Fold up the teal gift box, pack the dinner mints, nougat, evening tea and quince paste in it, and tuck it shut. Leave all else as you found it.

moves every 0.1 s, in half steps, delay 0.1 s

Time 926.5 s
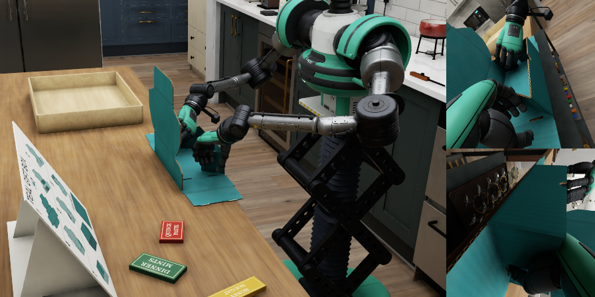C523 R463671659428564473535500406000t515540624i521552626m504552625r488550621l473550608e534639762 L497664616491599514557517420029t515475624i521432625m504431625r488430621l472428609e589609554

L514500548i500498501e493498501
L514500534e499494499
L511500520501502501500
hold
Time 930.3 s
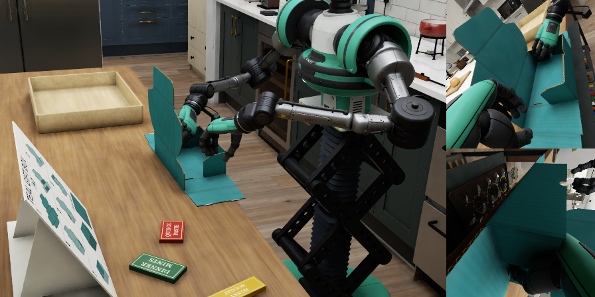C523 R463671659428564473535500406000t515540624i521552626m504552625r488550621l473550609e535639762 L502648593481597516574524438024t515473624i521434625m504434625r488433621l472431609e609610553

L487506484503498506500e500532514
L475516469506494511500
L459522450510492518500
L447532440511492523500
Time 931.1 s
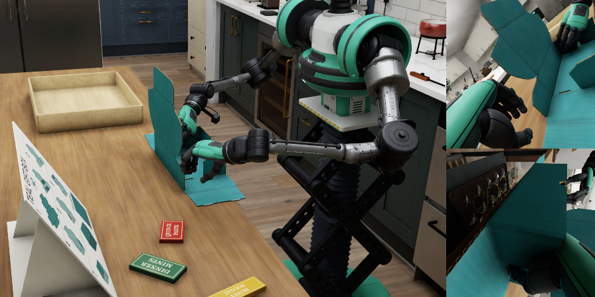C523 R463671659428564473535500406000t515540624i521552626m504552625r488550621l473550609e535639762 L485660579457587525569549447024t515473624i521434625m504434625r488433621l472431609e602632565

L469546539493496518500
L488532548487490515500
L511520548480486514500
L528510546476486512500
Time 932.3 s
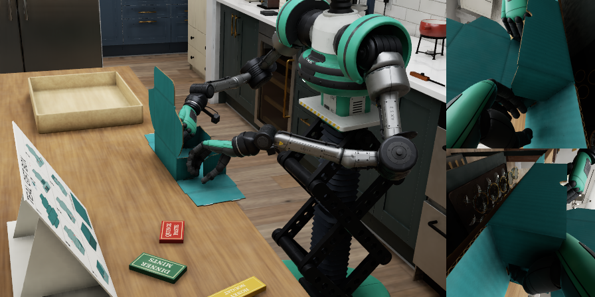C523 R463671659428564473535500406000t515540624i521552626m504552625r488550621l473550609e534639762 L488669606445580477566525429024t515473624i521434625m504434625r488433621l472431609e608643577

L460500548483500497500m500499500
L454500536487500498500
L462500524493500499500
L473500512
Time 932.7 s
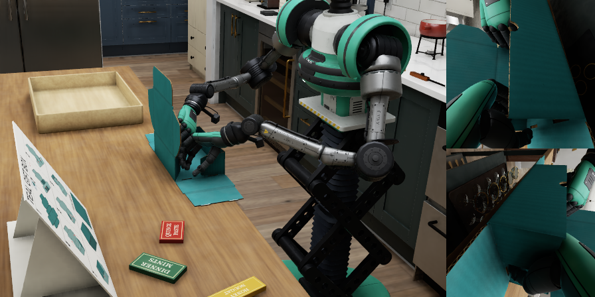C523 R463671659428564473535500406000t515540624i521552626m504552625r488550621l473550609e535639762 L480669615447578467566514426024t515473624i521434625m504433625r488434621l473432609e597648584

Lt501500500
L496500501
hold
L500496500t500505501i500495500m500496500r500495500l499493500
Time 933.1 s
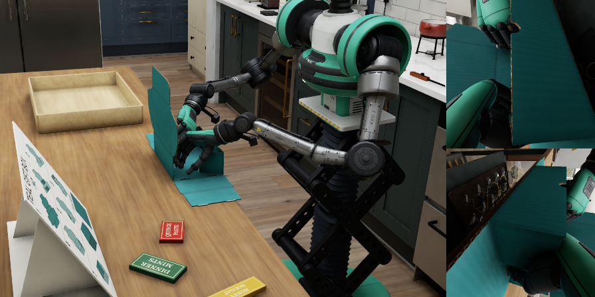C523 R463671659427563474534500406000t515540624i521552626m504552625r488550621l473550609e535639762 L477669616447578467566514427024t515473624i521434625m504433625r488433621l473432609e595648585

L507486496503500494500t500512500i500490500m500490500r500490500l499489500
L517472492510502487500t500516500i500486500m500486500r500488500l499481500
L527456488517502483500t500517500i500484500m500484500r500486501l497476497
L534446486524500482500t500516500i500483500m500483500r500481500l500484497
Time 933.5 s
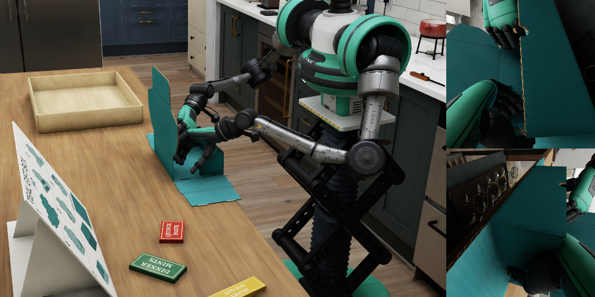C523 R463671659427564474534500406000t515540624i521552626m504552625r488550621l473550609e535639762 L480665616451582472566514427050t515486625i521421625m504421626r488422621l472416609e595646581

L537448486528496480500t500516500i500485500m500483500r500484500l501491497
L537452486531494481500t500516499i500486500m500482500r500479498l501494497
L536454485533494482500t500513498i500490499m500486499r500485499l500493497
L533458488528494483500i500494499r500491500
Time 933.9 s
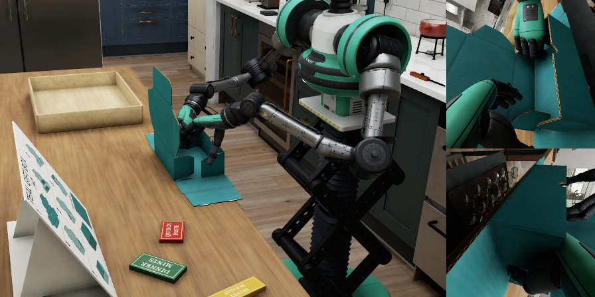C523 R463671659428564473535500406000t515540624i521552626m504552625r488550621l473550609e535639762 L489654614463592489570521432093t515508624i521400626m504398626r488398621l473401605e597642576

L524468490521494487500i500495499l500497499
L514478494514496492500l500498499
Lr500501500
L500498497501500499500
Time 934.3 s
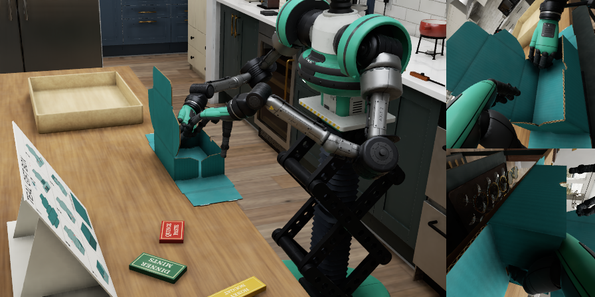C523 R463671659428564473535500406000t515540624i521552626m504552625r488550621l473550609e535639762 L494648612470595501574524438096t515512623i521394624m504393625r488392622l472397603e599641574

hold
hold
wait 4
Li501500500m501500500r500516502l500505503
Li502500500r500547491l502529507
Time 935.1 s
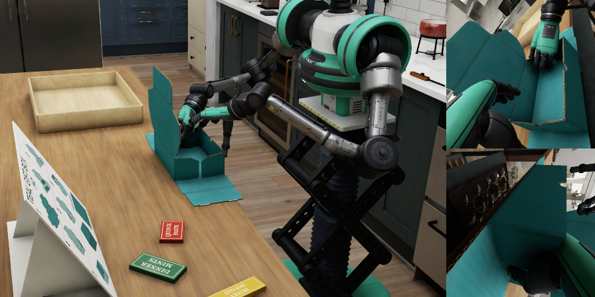C523 R463671659428564473535500406000t515540624i521552626m504552625r488550621l473550609e534639762 L494648612470595502574524438096t515512623i521394624m504393625r488393621l472395602e599641574

Lm502500500r502562462l506558492
Lr503544446l507557462
Lr502516459l504531454
Ll501506471
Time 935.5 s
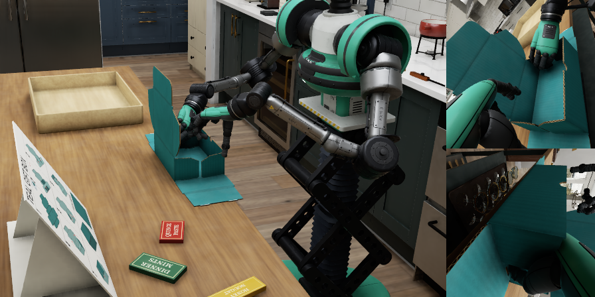C523 R463671659428564473535500406000t515540624i521552626m504552625r488550621l473550609e534639762 L494648612470595502574524438096t515512623i523394624m506393625r490460576l479461580e599641574

Lr500500495l499498490
Ll500499497
Ll500499497
hold
hold
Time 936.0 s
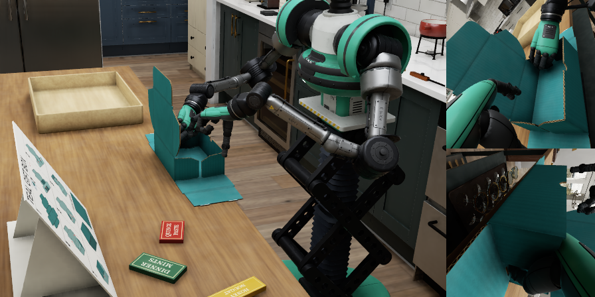C523 R463671659428564473535500406000t515540624i521552626m504552625r487550620l472550609e534639762 L494648612470595502574524438096t515512623i523394624m506393625r490460566l478460560e599641574

Rt502529486m500498499r500496497l499499500
hold
hold
hold
Rr501497499l501498499
hold
hold
hold
hold
hold
hold
hold
hold
hold
hold
hold
hold
hold
hold
hold
hold
hold
hold
Rt501529486i497475487r501496498l502499500
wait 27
Rr500497498l500498499
hold
hold
hold
hold
hold
hold
Rt502529486i496474486r501498499 L513504490504498501500
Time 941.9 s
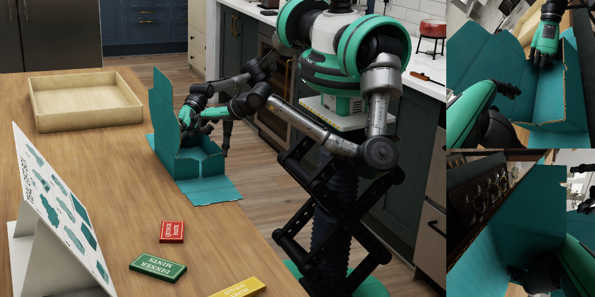C523 R463671659428564473535501406000t515540624i522552626m504552625r487550620l472549609e534639762 L494648612470595502574524438096t515512623i523394624m506393625r490460566l478460560e599641574

L531510478508494503500
L554516464514490506500
L570522451518488507500e617494505
L580526444520486509500e629490520
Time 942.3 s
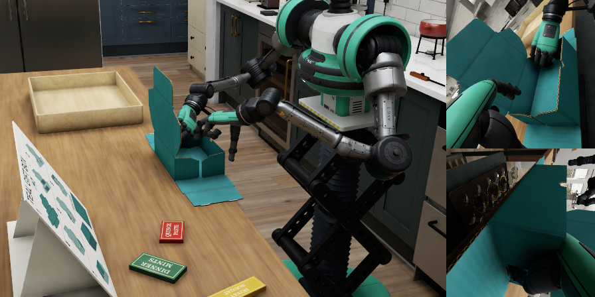C523 R463671659428564473535500406000t515540624i522552626m504552625r488550620l472549609e534639762 L502651606467594508577532444096t515512623i523394624m506393625r490460566l478460560e617640574

L580528444520484509500e624488535
L575530448520484509500e614490553
L571534453520484514500e601498575
L560546467518480521500e585510601
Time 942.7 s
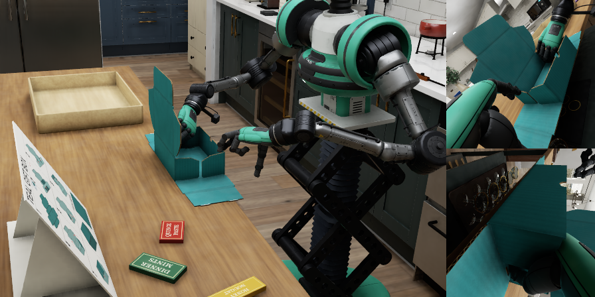C523 R463671659428564473535500406000t516540624i522552626m504552625r488550620l472549609e534639762 L519656595458589517579545459096t515512623i523394624m506393625r490460566l478460560e642639586

L547560482517476531500
L535568490514474537500
L530576496514472540500e508528646
L523582497512474541500e480530629
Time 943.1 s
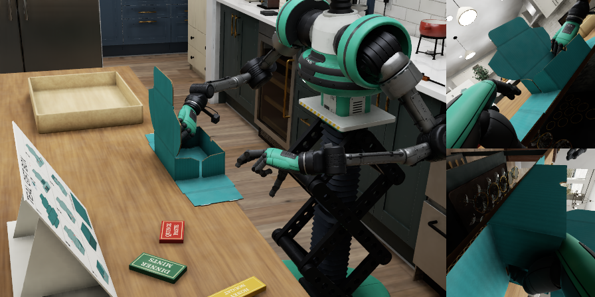C523 R463671659428564473535500406000t516540624i522552626m504552625r488550620l472549609e534639762 L528668592434573518570568479096t515512623i523394624m506393625r490460566l478460560e650644615

L514590497509478544500e457532599
Rl502498499 L504592496507482544500e440534556
L496590496505484540500e428536529
L492572497503488528500e432532513
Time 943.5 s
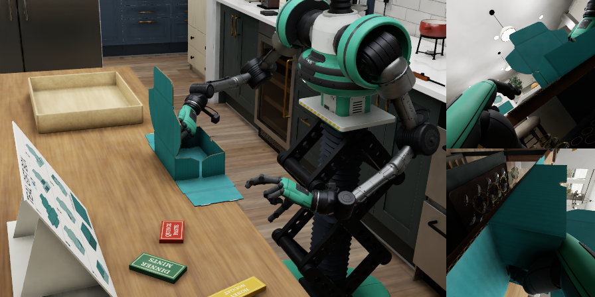C523 R463671659428564473535501406000t516540624i522552626m504552625r488550620l473549609e534639762 L530686591412547510546588495096t515512623i523394624m506393625r490460566l478460560e638651630

L489552500500494517500e446524502
L477530494500498508500e461516488
L466514488
L461506485500500500500
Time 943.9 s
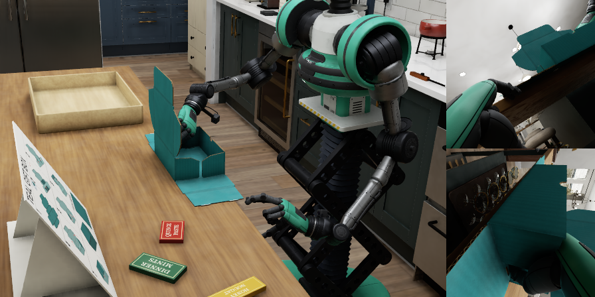C523 R463671659428564474535501406000t516540624i522552626m504552625r488550620l473549609e534639762 L526696590406534506534594498096t515512623i523394624m506393625r490460566l478460560e628656628

L463506486500500500500
L477504491
hold
hold
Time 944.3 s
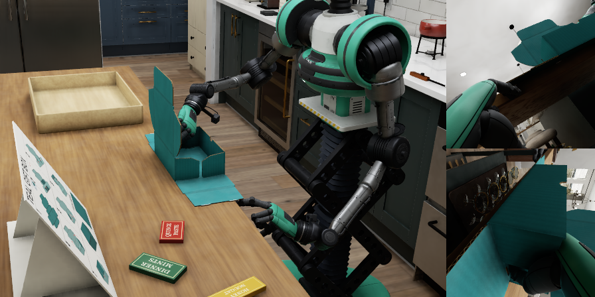C523 R463671659428564473535501406000t516540624i522552626m504552625r488550620l473549609e534639762 L520697588406534507534594498096t515512623i523394624m506393625r490460566l478460560e623657626

hold
L499498499
L499490499
L499480499t500496501i500504501m500505500
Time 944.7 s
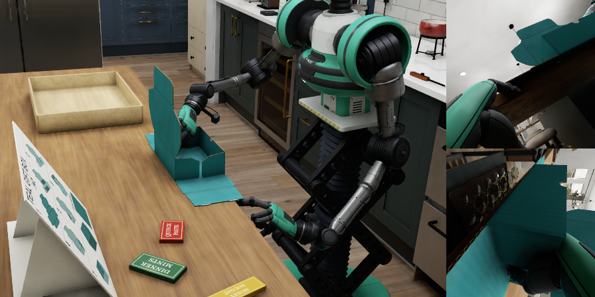C523 R463671659428564473535501406000t516540624i522552626m504552625r488550620l473549609e534639762 L520696587406534506534594498096t515512623i523394624m506394625r490460566l478460560e624657626

L499464499500504500500
L499452499500506497500t500497501m500504501
Ri497473485r500499499l501499499 L497446497499512496500m500501501e533490482
L494444500499516493500t500495500i500504500m500504500e534490466
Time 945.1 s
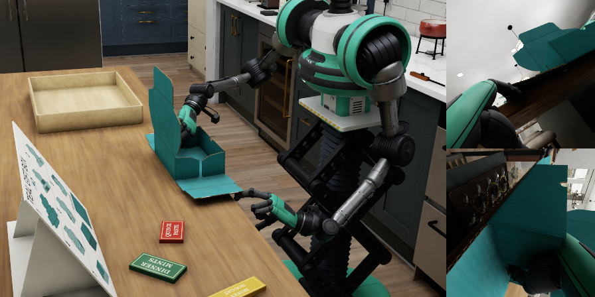C523 R463671659428564473535500406000t516540624i521552626m504552625r488550620l473549609e534639762 L520686587407536511536593495095t515509624i523398625m506399626r490460566l478460560e629655625

L491444503499520490500t500493500i500506500m500504499e533488454
Rl500501500 L490444504499522490500t500494500i501505500m500504500e532484438
L484444507497524489500t500495500i501505500m500505500e523482427
L479446510496526487500t500492501i500504501r500499499l501500499
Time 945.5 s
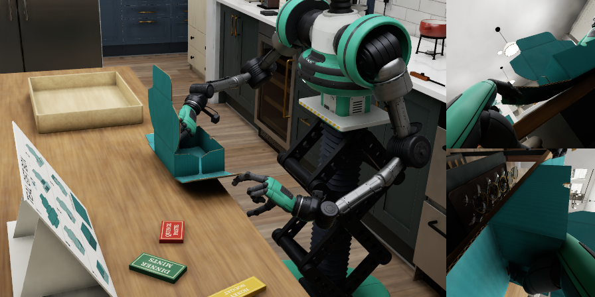C523 R463671659428564473535500406000t515540624i521552626m504552625r488550619l473549608e535639763 L518675589414544525542590488081t515501624i524405625m506406625r490460566l478460560e636652612

Rt501529485r500500501 L476448510494528486500t500480501i499510501m500509500r500500497l501500498
L474448511494530486500t501468497i499516500m500515498r500500497l501500497
L473452515493532487500t502465494i499518499m500518497r500500497
Rt501529486r500499500 L472454520493534487500t502470491i499520497m500519496r500500497l500500498
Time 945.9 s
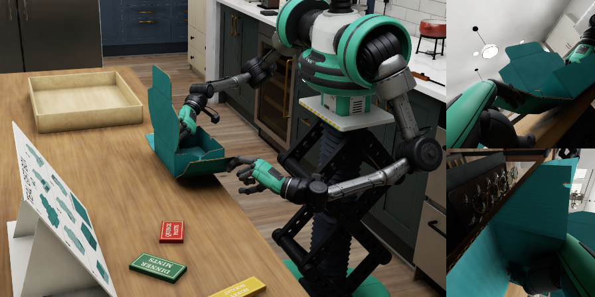C523 R463671659428564473535500406000t515540624i521552626m504552625r488550620l473550608e535639763 L513664592426554541547584474032t516469622i523422626m506423623r490460563l479460557e634648595

L470456521493536487500t499520502i501496500m500495502r500500502l500500502e458472412
Rr500498499 L469458522490536487500t498521505i501497501m500496504r500500502l500500502
L467464527490534490500m500495504r500500502
L467468532492534491500m500502501r500500502l500500501
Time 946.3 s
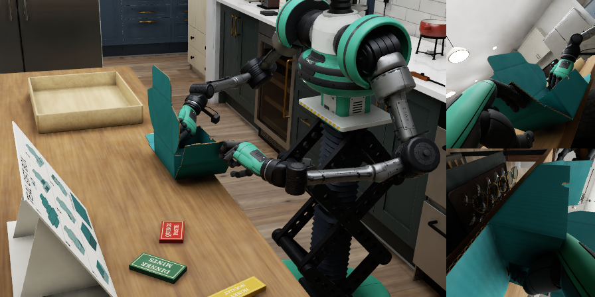C523 R463671659428564473535500406000t515539624i521552626m504552625r488550620l473550608e534639763 L507656598444563554544578456040t515480624i523426626m506424626r490460564l479460558e623642578

L467472535493532493500i501500500m500502499
L469476534494528494500
L476482527496522496500
L483488520497516497500i500498500
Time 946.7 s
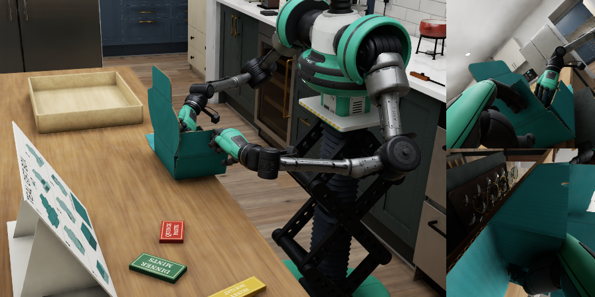C523 R463671659428564473535500406000t515539624i521552626m504552625r488550620l473550608e535639763 L501651605459567562537574444039t515481624i524427625m506426625r490460566l479460559e609640572

L491494511499508499500
Li500497500
Li500497500
Li500497500
R500508500 Li500497500
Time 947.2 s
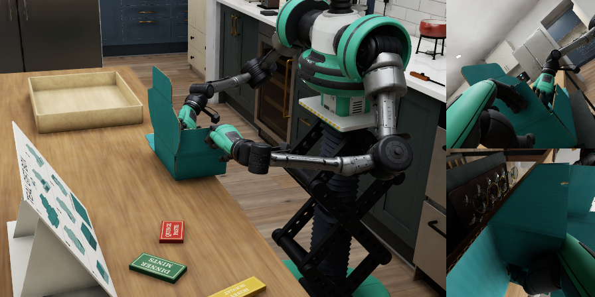C523 R463671659428564473535500406000t515539624i521551626m504552625r488550620l473550608e534639762 L501650606462568563535573442040t515481624i524426625m506426625r490460566l479460559e606640572

R500510500
R500514500 Lt500498500i500501500m500502500
R500518500 L496500507500504500500t500495499
R500522500 L490500515500508500500t501489498i500504500m500505499r500499498l500500498
L481500527500510500500t501483497i499507499m500508498r500500497
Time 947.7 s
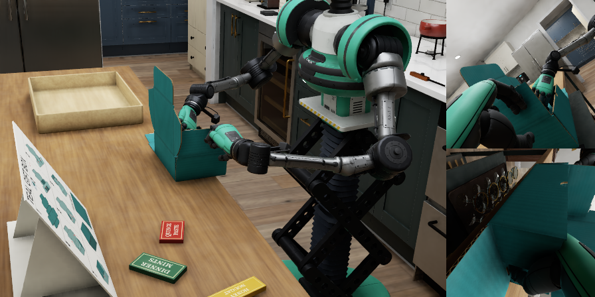C523 R463671659428564473535500406000t515539624i521551626m504552625r488550620l473550608e534639762 L500650608464568564533573441032t515475624i524429625m506428625r490460565l479460559e604640572

Rt505533483i498480490m501493495 L477502534500514500500t500503501i500499501m500499501r500500501l500501501
L476508535499514499500m500496501l500500501
R500520503 L477514534493508499500i501493502l500500502
L480518531484502498500i501493501e484494496
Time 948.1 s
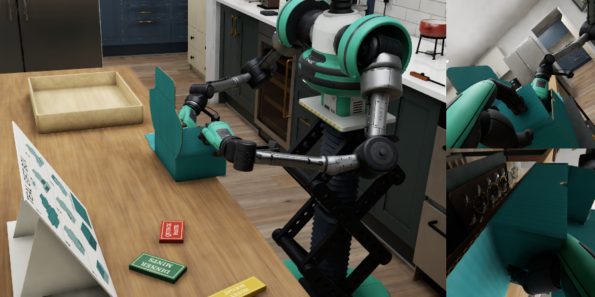C523 R463671659428564474535500406000t516540624i522552626m505551624r488550620l473550608e534640762 L497651614470569566528573438031t515476624i523432625m506428625r490460566l478461559e598641574

L486520525479498498500i501493501
L493518518480496497500t500501500
L496512513484494498500i500497500
L496508510
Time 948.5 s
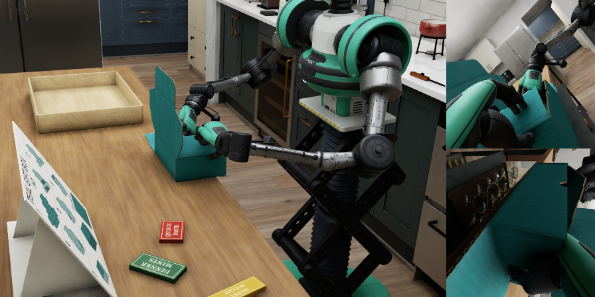C523 R463671659428564473535500406000t516540624i522552626m505551624r488550620l473550608e534640762 L495654618469578555531563428038t515480625i524426626m506427625r490460566l478461560e596639572

L496508507
hold
Lt501498500
Lt501493499i499503499m500503499r500500499l501500499
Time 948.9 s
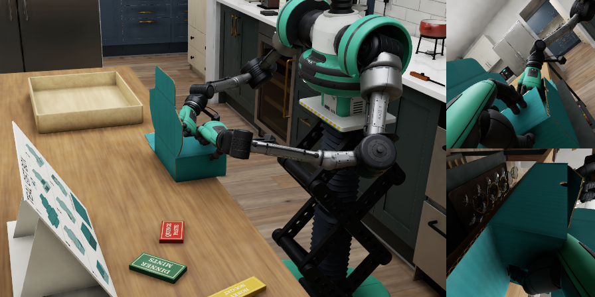C523 R463671659428564474535500406000t516540624i522552626m505551624r488550620l473550608e534640762 L494654618469578554531562428039t515480624i524425626m506427625r490460566l478461560e596639572

L497506506499500499500t501491498i499504499r500500497l501500497
L497508506493498499500t501492499
L496510507486496500500m500502500r500500497l500500497
L497512508475494500500i500503500r500499498
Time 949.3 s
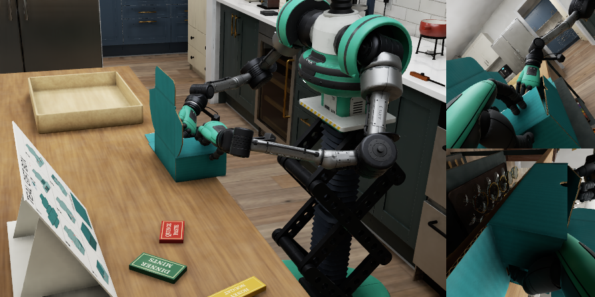C523 R463671659428564473535500406000t516540624i522552626m505551624r488550620l473550608e534640762 L494655618469581550532559426036t515479624i523426625m506429624r490460564l479461557e596639572

L497514508465494498500r500499498l500499498
L497518508459492498500
L497520508459492498500r499499498
L496520507459494501500l500500499
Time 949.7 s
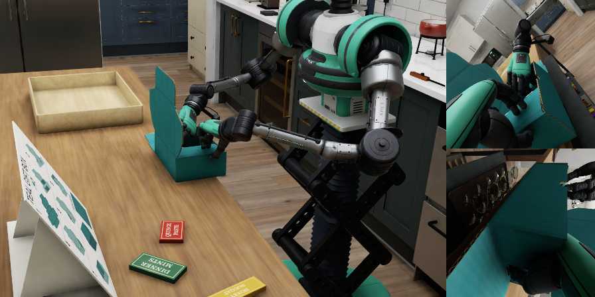C523 R463671659428564473535500406000t516540624i522552626m505551624r488550620l473550609e534640762 L494657618467591526536538415033t515476624i524427625m506430625r490459561l479460555e597634567

L494522503459494501500r500499498
L496524501458496502500t501499500i500501500
L497526500460496505500t500501500i500499500m500499500
L499524499469498505500t500502500r500500501l501500501
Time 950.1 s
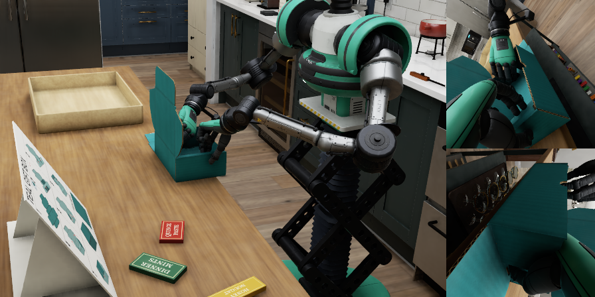C523 R463671659428564474534500406000t516540624i522552626m505551624r488550620l473550609e534640762 L494662618464593493539509409031t515475624i523427625m506430625r490458559l478460554e594631565

L500520497479498504500t500502500m500499500r500501502
L500512497489500503500t500503501i500501501m500498501r500501504l500500503
Li500502501r500500504l500500503
hold
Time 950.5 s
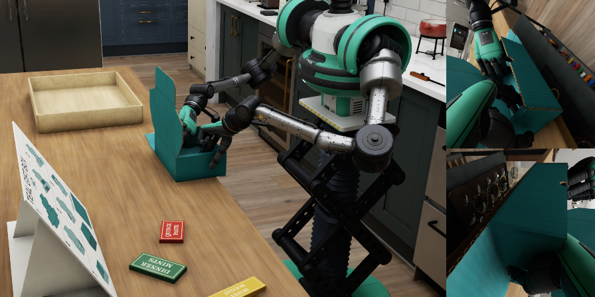C523 R463671659428564474535500406000t516540624i522552626m505551624r488550620l473550609e534640762 L494664617462591484540500408037t515478625i523426626m506427625r490459563l479460557e594631565

Li501503500r500500502l500500502
Li501503499
L497504497499500499500t500498500r500501502l500501502
L496506499500500494500t500494499i499505499m500503499r500501500l501501500
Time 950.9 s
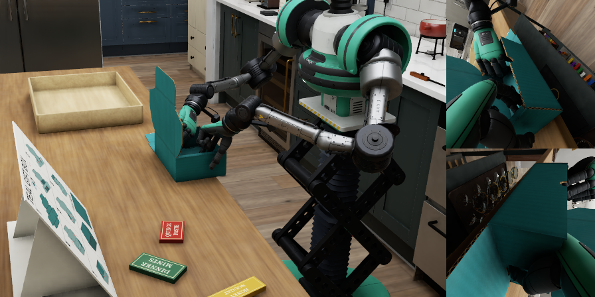C523 R463671659428564474535500406000t516540624i522552626m505551624r488550620l473550609e534640762 L494664617462591484540500408036t515478625i524427625m506427625r490459565l478460559e594631565

L496508499499500490500t501491498i499506499m500504499r500500498l501500498
L494510497499500490500r500500497
L494510497499500490500t500500501i500498501m500502501r500500501l500500501
L494508497500500492500t499500502i500497501m500504501
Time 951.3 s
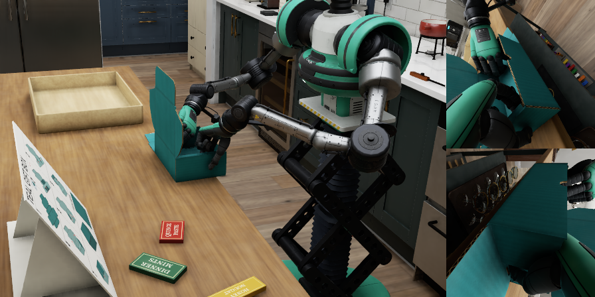C523 R463671659428564474535500406000t516540624i522552626m505551624r488550620l473550609e534640762 L494666617469594483540497408025t516471623i523430625m506431625r490460564l479460558e590631566

L493506496501498493500t499499501
L493506493501498493500t500495500m500499500
L492508491503500492500t500494500
L493508490504500490500t500495500
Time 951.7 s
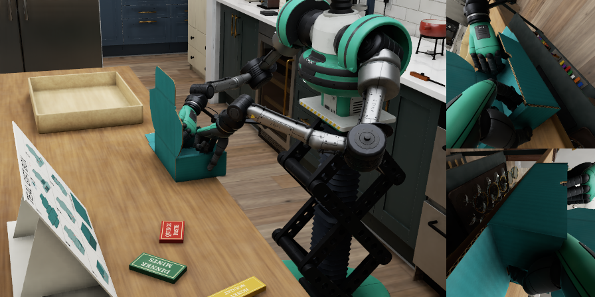C523 R463671659428564474534500406000t516540624i522552626m505551624r488550620l473550609e534640762 L493666616473595485540496408024t515468625i523428626m506430626r490460564l479461559e588631567

L494506491504498490500t500499499i500502499m500502499
L494508491504498490500t501487495i500509498m500510497r500500501l500500499
L496508490504500490500t502475489i499516496m499516494r500500498l500500497
Lt504468485i498517495m499518493r500500498
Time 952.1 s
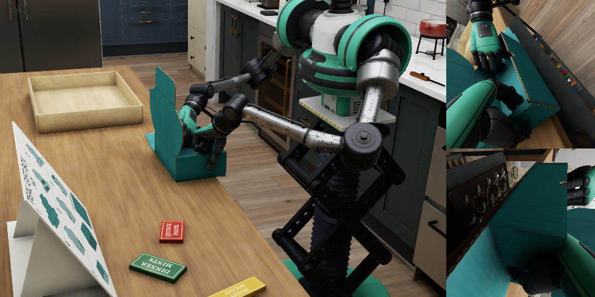C523 R463671659428564474534500406000t516540624i522552626m505552624r488550620l473550609e534640762 L493666615479597487539496408013t516464623i523435624m506436624r490459563l479461558e586631567

L497508494503498497500i498511497m499512495r499499498l501499497
L499506496508498500500t503470485i499508498m500510496r499499498
L499506496514498503500r500499498l501499498
L497504494517498506500r500500498l500500498
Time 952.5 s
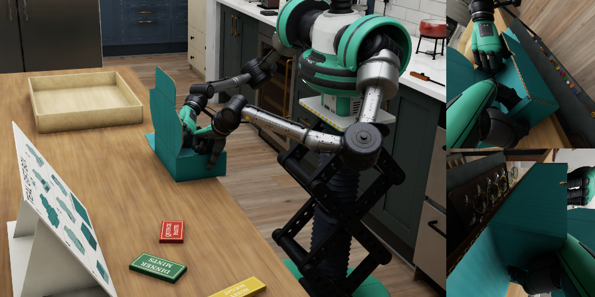C523 R463671659428564474535500406000t516540624i522552626m505551624r488550620l473550609e534640762 L493666615479597491540501408008t516461623i523438624m506438623r489456560l479460555e588631567

L499504496517500506500t503472486l500500498
L497502497520500506500i499508497m499511495l500500498
L497502497521498507500t502473486r500501499l500499498
L497502497521498507500
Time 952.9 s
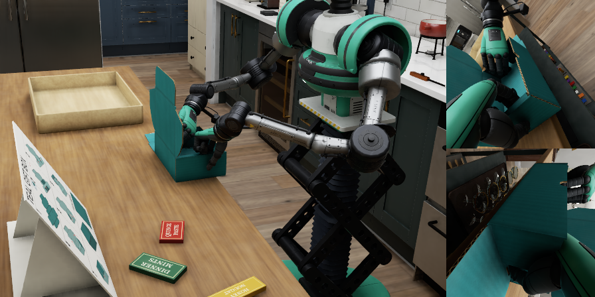C523 R463671659428564474535500406000t516540624i522552626m505551624r488550620l473550609e534640762 L493666615473596503539514409006t516460623i523439623m506439624r489455559l479459552e592632566

L497500497520498506500l500499499
L497500497520498506500i499506498l500499499
L497500497518498507500t502470485i499507498m500511495
L497498497518498507500
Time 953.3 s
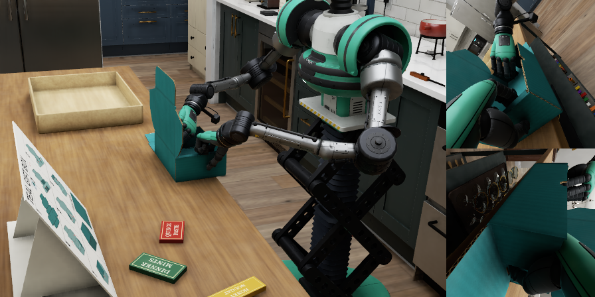C523 R463671659428564474535500406000t516540624i522552626m505551624r488550620l473550609e534640762 L494666614468594515538527411005t516460622i523441623m506440624r489455559l478458551e596634567

L496498499516498504500m499512494
Lt502472486i499509497m498514494
L496498501504500501500
Lm500514493r500501498
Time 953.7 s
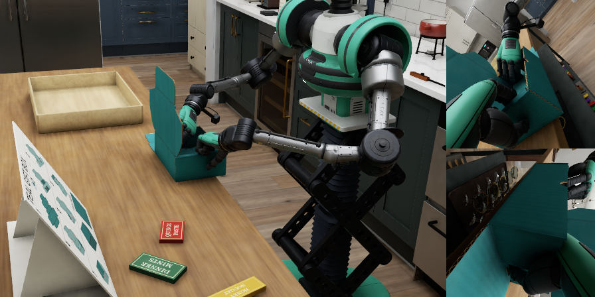C523 R463671659428564474534500406000t516540624i522552626m505551624r488550620l473550609e534640762 L494665614466592521537534413004t515459623i523440624m505439625r489455559l478458551e598635568

hold
hold
hold
L496500504493500496500t501479490i499506498m498511495r500500498
L494502506483500491500t500483493i500503499m498508496
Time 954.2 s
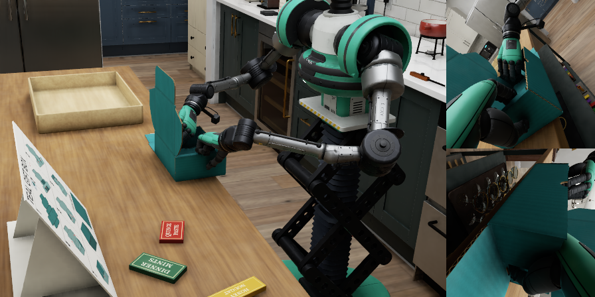C523 R463671659428564473535500406000t516540624i522552626m505551624r488550620l473550609e534640762 L494665614466592521537533413004t515458623i523440624m507438625r490456557l478458551e597634567

L494502508476500490500t500487495i500502500m499507497
L494502508472500488500t499489496i500501500m500506497
L494504508470500487500t499491497i500501500r500500501
L494506508472500486500t499492497i500500499m500505498
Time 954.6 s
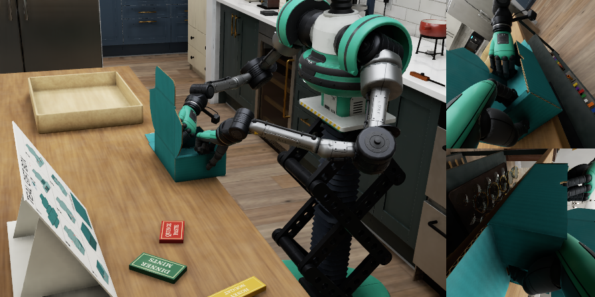C523 R463671659428564474534500406000t516540624i522552626m505551624r488550620l473550609e534640762 L494665614472596507539518410005t515459623i523439625m506438625r490457555l478458551e593632566

L494506506475500488500t499492497i500499500m500504499
L494506506479500490500t499493497m500503499
L496506504486500494500i500501500m499502499
hold
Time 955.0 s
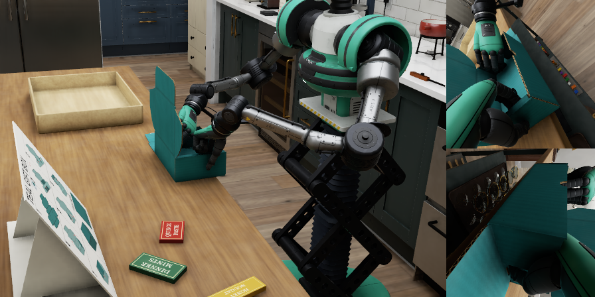C523 R463671659428564474534500406000t516540624i522552626m505551624r488550620l473550609e534640762 L493666615481597488540496408006t515460623i523438624m507439624r490457556l478458551e586630567

L496504501499500499500t500494498i500501500
Lm500502500
Lt500491497i499502499m500503499
Lt502481492i499507497m500508497r500501501l501501501
Lt503472486i498512495m500513494
L497504500504500501500t503472486
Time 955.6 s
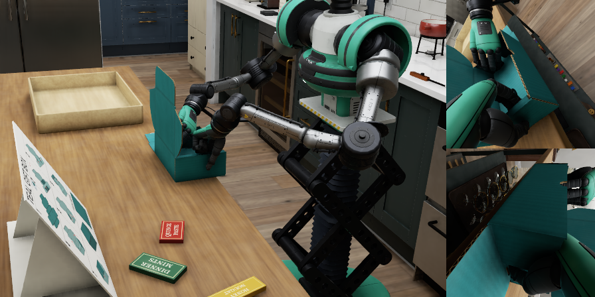C523 R463671659428564474534500406000t516540624i522552626m505551624r488550620l473550609e534640762 L493666615481597486540495408005t515459623i523440624m506440624r490457556l478459551e586630567

L497504500511500503500t503472485
L497502500516500504500r500500499l500499499
L497502497518500507500t503471485
L497502497518500507500r500500499
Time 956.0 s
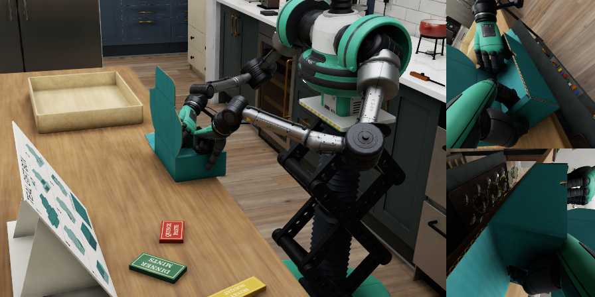C523 R463671659428564474534500406000t516540624i522552626m505551624r488550620l473550609e534640762 L493666615477597494539504408004t515459623i523441623m507440624r490457557l478458551e589631566

L499502499520498506500
L499502499521498507500
L497500497521498507500
L497500497520500506500
